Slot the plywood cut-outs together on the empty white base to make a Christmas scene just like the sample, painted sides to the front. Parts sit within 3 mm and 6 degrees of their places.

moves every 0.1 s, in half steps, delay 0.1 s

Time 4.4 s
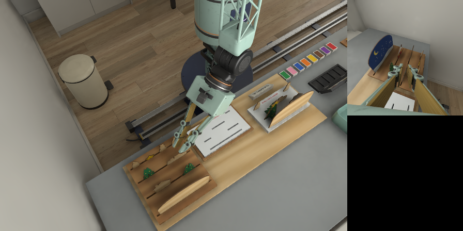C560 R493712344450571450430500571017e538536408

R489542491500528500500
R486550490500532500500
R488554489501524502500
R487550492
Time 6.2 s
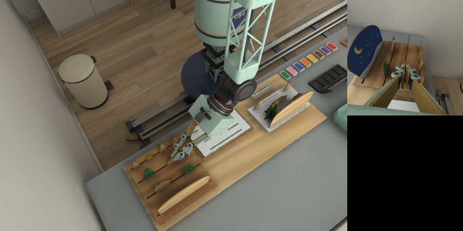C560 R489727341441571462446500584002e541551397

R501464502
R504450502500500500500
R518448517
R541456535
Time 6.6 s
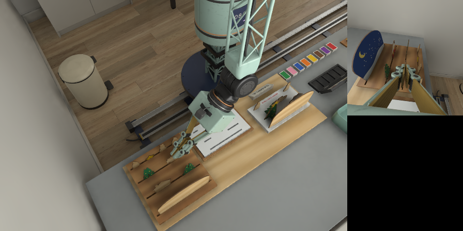C560 R490721341441571461446500584002e541546401

R565470553
R578482566
R584490571
R585500573
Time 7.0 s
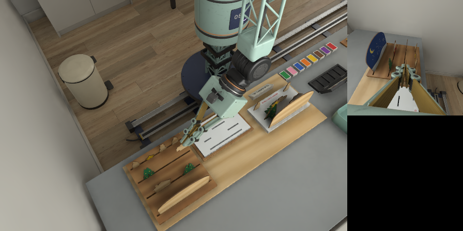C560 R501713351441571461445501584002e551537406

R585508573
R585514573
R580522569
R573532562
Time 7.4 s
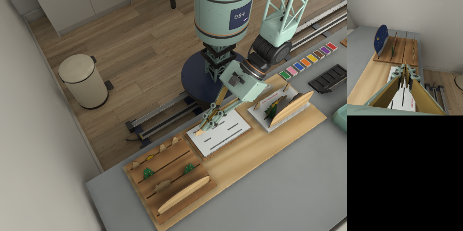C560 R518714365441570461445501584002e567536408

R553538546
R531540528
R512532511
R503520501
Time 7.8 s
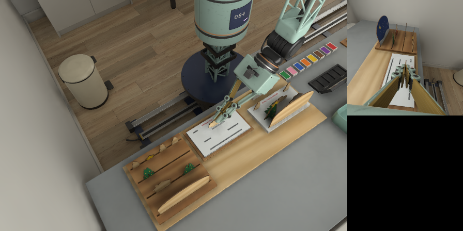C560 R530720375440570461446500584002e581543405

R503508501
hold
hold
hold
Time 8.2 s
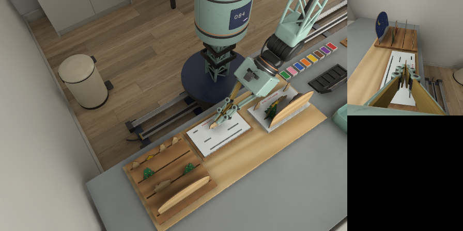C560 R530723375441571462446500584002e581545404

R500504500
R498506501
R499510498
R500512500
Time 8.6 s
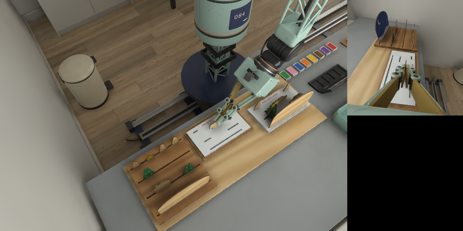C560 R530724375441571462446500584002e581546404

R500514500
R500514500
hold
R500504500
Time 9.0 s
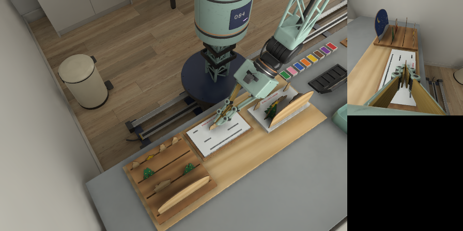C560 R530726375441571462446500584002e581548402

hold
hold
hold
R500500500500500500510
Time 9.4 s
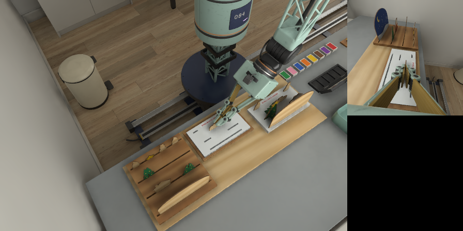C560 R530727375441571462446500584002e581549402

hold
hold
hold
R500498500
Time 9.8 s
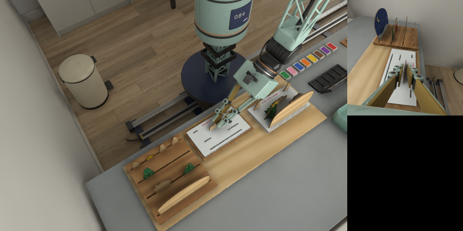C560 R530727375441571462446500584016e581549402

R500488500
R497472499
R491450497
R480434492500498500500
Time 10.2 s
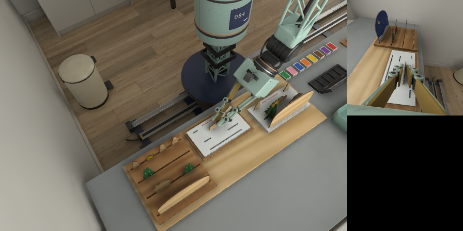C560 R530723375441571462446500584016e581546403

R456430481500494500500
R431438469500490500500
R411452461500488500500
R404464458500486500500
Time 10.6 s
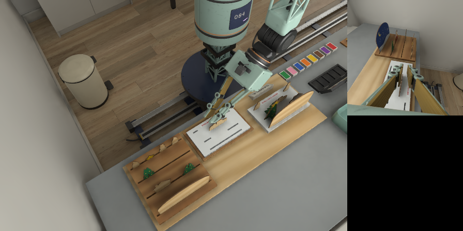C560 R519710371443571459442500581016e570533411

R402476458498486501500
R401484456498486501500
R399492454498486501500
R399498454498486501500
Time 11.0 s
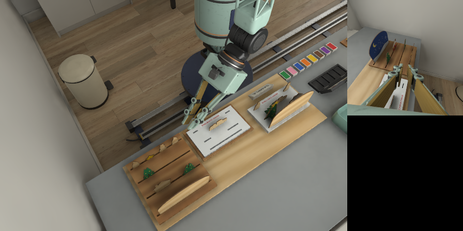C560 R502706363447572455435500576016e548528414

R410510459497488499500
R423518465497492499500
R448522477
R470522484498498501500
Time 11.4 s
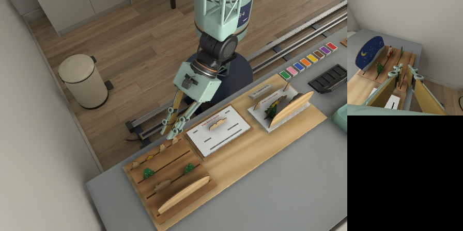C560 R483707355450572451430500571016e529529414

R487516492
R495510496
hold
hold
